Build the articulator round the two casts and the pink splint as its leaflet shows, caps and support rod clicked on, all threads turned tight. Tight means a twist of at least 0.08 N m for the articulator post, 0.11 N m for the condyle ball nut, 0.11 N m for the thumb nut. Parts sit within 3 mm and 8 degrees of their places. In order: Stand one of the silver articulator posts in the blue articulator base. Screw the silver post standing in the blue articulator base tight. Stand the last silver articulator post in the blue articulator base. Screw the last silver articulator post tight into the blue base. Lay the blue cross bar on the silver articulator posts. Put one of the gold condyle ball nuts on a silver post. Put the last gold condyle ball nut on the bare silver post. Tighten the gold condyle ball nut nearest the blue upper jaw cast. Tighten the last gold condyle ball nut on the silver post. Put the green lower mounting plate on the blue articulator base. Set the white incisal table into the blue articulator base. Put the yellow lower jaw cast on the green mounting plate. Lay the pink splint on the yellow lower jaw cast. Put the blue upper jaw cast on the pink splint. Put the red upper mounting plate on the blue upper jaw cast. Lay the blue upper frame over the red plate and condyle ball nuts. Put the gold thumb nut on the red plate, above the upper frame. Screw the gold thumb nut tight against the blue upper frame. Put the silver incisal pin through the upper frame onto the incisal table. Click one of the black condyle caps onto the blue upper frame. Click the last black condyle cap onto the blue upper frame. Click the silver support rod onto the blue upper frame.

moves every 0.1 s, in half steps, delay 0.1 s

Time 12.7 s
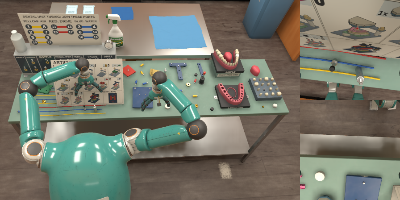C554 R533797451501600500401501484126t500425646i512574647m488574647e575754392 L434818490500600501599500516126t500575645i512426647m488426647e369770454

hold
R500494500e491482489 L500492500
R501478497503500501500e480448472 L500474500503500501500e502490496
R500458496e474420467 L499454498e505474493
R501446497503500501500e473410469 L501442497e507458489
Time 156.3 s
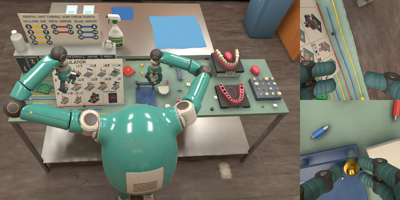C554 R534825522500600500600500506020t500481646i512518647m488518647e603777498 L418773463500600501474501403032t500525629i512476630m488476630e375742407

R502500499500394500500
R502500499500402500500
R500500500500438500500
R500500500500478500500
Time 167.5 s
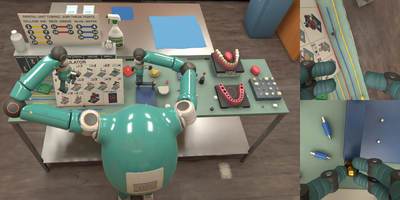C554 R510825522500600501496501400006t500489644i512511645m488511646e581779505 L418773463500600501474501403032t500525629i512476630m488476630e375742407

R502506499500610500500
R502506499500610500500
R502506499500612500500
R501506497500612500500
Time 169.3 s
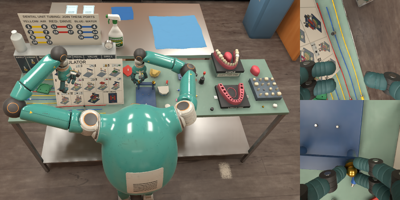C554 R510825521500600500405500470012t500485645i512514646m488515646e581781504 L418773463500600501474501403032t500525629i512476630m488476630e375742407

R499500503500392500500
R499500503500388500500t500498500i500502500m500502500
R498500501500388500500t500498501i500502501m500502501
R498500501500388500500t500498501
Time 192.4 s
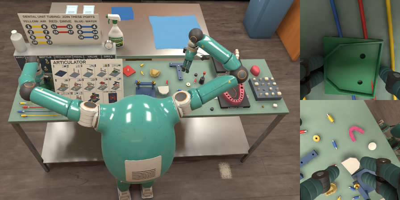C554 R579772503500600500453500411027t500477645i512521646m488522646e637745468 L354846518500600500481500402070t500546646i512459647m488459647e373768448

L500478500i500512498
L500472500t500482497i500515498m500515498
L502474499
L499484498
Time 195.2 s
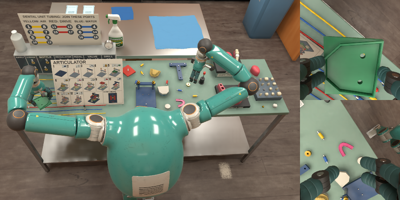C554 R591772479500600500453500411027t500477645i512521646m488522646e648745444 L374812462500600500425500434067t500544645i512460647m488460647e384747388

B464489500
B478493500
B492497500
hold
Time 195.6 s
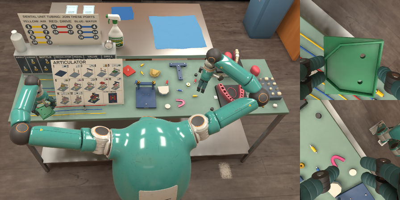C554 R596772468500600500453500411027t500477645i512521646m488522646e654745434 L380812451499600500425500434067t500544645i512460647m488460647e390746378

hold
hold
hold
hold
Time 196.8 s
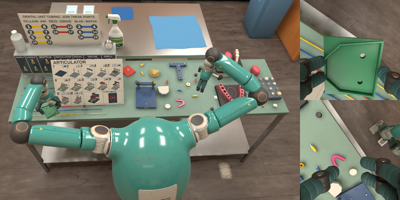C554 R596772469500600500453500411027t500477645i512521646m488522646e653745434 L392813454500600500414500449067t500544645i512460647m488460647e389747379

L626500518500554500500
L626500518499554498500
L626500518499554498500
L626500518499554498500
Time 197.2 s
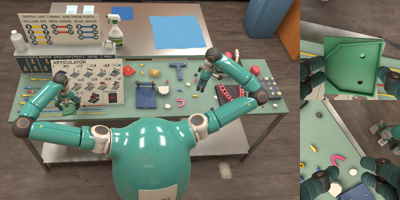C554 R596772469500600500453500411027t500477645i512521646m488522646e653745434 L419813458499600500401499487067t500544645i512460647m488460647e388750389

L624500519499554498500e501520591
L627500520499554498500e510520602
L627500520500556500500e522516612
L625506521499556498500
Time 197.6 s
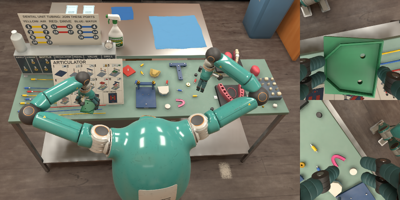C554 R596773469500600500453500411027t500477645i512521646m488522646e653746435 L449813462499600500406499533067t500544645i512460647m488460647e391754412

L622502532501554497500
L619520538499556498500
L612526551502556499500
L605532560500554500500
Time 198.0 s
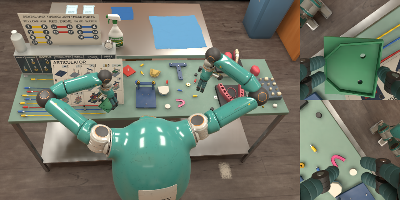C554 R596772469500600500453500411027t500477645i512521646m488522646e653745434 L475817471500600500427500568067t500544645i512460647m488460647e404761438

L602538566499554498500
L600538567501554497500
L600540567502554499500e594526571
L599540568502554499500e597522562
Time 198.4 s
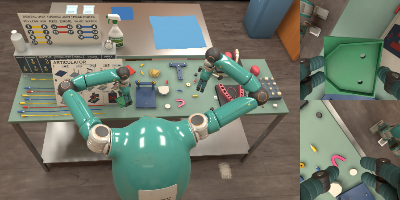C554 R596772469500600500453500411027t500477645i512521646m488522646e653745434 L494824483499600499455500589067t500544645i512461647m488460647e424768456

L599540568501554497500e600524551
L595538566501552497500
L576530553502542499500
L551522537502528499500
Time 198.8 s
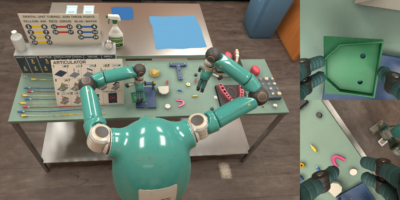C554 R596772469500600500453500412027t500477645i512521646m488522646e653745434 L514832496499600499491501600067t500544645i512461647m488460647e446772465

L526510522503514498500
L507504508
L498500501502500499500
hold
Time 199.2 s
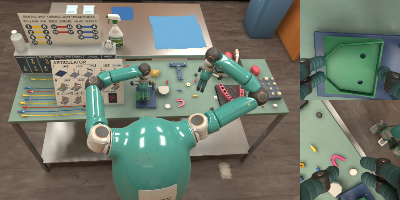C554 R596772469500600500453500411027t500477645i512521646m488522646e653745434 L517833499500600500497500600067t500544645i512461647m488460647e449773466

L503502501502500499500
L517512502509498500500
L531524501514498501500
L528528500512498500500
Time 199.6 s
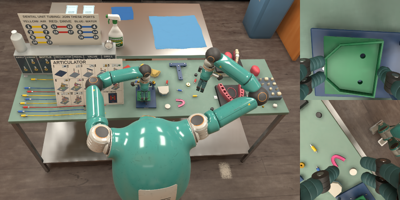C554 R596772469500600500453500411027t500477645i512521646m488522646e653745434 L521836499500600506496494600067t500544645i512461647m488460647e451774467

L516526500507498500500
L504516500
hold
hold
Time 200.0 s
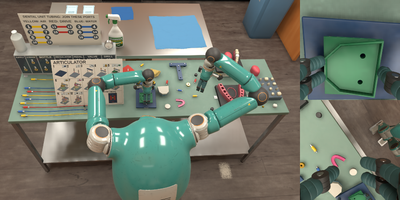C554 R596772469500600500453500411027t500477645i512521646m488522646e653745434 L523840499500600509496491600067t500544645i512461647m488460647e453776467

hold
L500506500
L500512500
L500510500
hold
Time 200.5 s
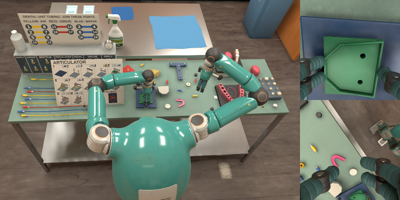C554 R596772469500600500453500411027t500477645i512521646m488522646e653745434 L523841499500600509496491600067t500544645i512460647m488460647e453777467

hold
L500502500500502500500t500492499i500506499m500506499
Lt500499500i500500501m500500501
Lt500501500i500498500m500498500
L500500500502500499500t500502500i500497500m500497500
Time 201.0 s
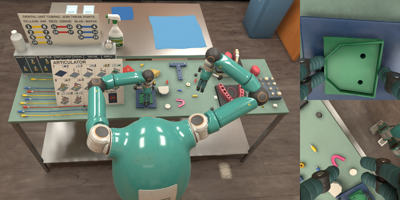C554 R596772469500600500453500411027t500477645i512521646m488522646e653745434 L523841499500600509496491600069t500546645i512459647m488459647e453777467

L501496497510500501500t500503500i500497500m500497500
L500492496519500501500i500498500m500498500
L500488496523500501500t500501500
L500488496523500501500t500499500i500498500m500498500
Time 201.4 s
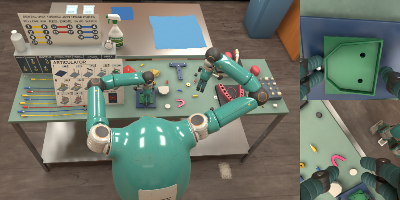C554 R596773469500600500453500411027t500477645i512521646m488522646e653745434 L523840499500598518497482598075t500548645i512457647m488457647e451775466

L501492497514500501500t500498500
Li500498500
hold
hold
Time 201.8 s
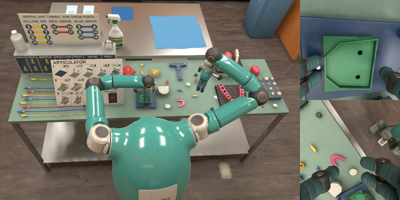C554 R596772469500600500453500411027t500477645i512521646m488522646e653745434 L523839498500597526497474596075t500547645i512455647m488455647e450774466

L500500504t500492500i500508500m500508500
L500502507t500498500i500502500m500501500
L500502509t500492500i500506500m500506500
L499502510t500486499i500511499m500511499
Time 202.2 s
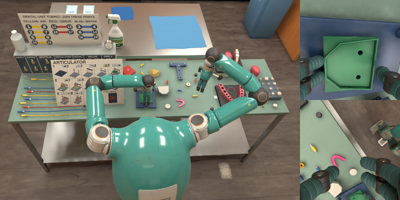C554 R596772469500600500453500411027t500477645i512521646m488522646e653745434 L523839500499597526497474597067t500542645i512459647m488459647e450774466

L499502510t500482497i500514498m500514498
L500502507t500498500i500504500m500504500
L500502507
L500502509m500496501
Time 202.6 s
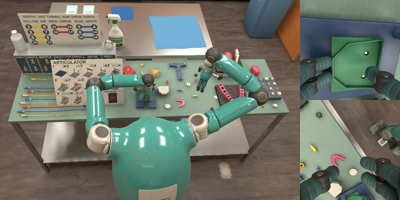C554 R596772469500600500453500411027t500477645i512521646m488522646e653745434 L523839502499597526497474597051t500534645i512467646m488467647e451775466

hold
L500498500
L500484496487498501500
L500468491472500500500
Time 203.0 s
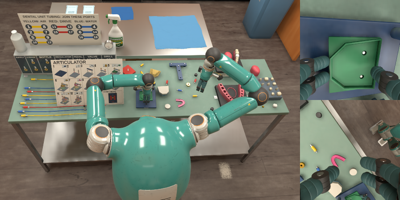C554 R596772469500600500453500411027t500477645i512521646m488522646e653745434 L523837501499598520496480598053t500536645i512466647m488465647e451774467

L501458495466500497500
L502458499466500497500
L500472500478500499500
hold
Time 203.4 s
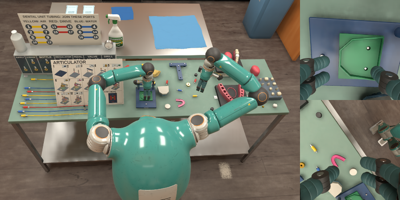C554 R596772469500600500453500411027t500477645i512521646m488522646e653745434 L523830500500600501496499600053t500536645i512466647m488465647e455771467

hold
L500500500
R498504501t500495500i500505500m500505500 L496498498
R485524506t500492500i500508500m500507500 L478486485
R470548512 L454470471
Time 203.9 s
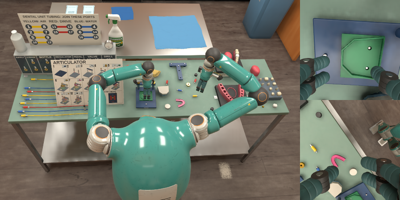C554 R595775470500600500453500412034t500474645i512525646m488525646e653746435 L521829499500600501496499600053t500536645i512466647m488465647e452771467

R455570519500498500500 L429456456
R447588524 L413446444
R441596527500498500500 L408442440
R441598527 L408440440
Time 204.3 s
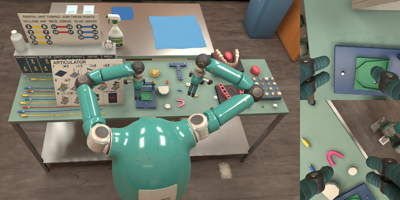C554 R584792475501600499454500411042t500469645i512529646m488529646e650752446 L504818488501600501496499600053t500536645i512466647m488465647e433765461

R441596527501498502500 L408440440
R441596527 L408442440
R440596525503496501500 L407442438
R440598525e456554555 L407440438
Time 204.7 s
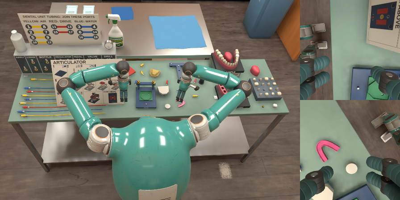C554 R570816482500600500457500410043t500469645i512529646m488529646e642764460 L481804474501600501496499600053t500536645i512466647m488465647e414758448

R445594525 L408440440498502501500
R448588523500498500500 L408440440
R458572519 L408442440e439464397
R468550513 L408440440
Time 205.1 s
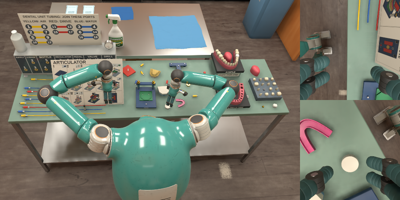C554 R560832486501600499457500410043t500469645i512529646m488529646e633775469 L464793463501600501496499600053t500536645i512466647m488465647e399751427

R485524506 L410440439498500501500
L410440439
R500500500 L411442440
R500500500 L415446445
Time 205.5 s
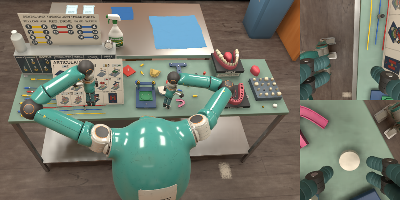C554 R558835487500600500457500410043t500469645i512529646m488529646e631777471 L444780450501600501496499600053t500536645i512466647m488465647e391746402

L430456455
L452468468
L475484484
hold
